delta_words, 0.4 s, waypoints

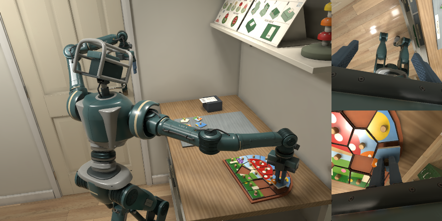R 433 772 833, 0 100 -1, 75 0 -66, 10. L -271 445 1502, 0 100 0, 86 0 -52, 110. Base. Camera 834, -3 44 90, 100 7 0

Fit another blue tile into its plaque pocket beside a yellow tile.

R down 18 tipaway 0 close 10 L right 0 B500500500
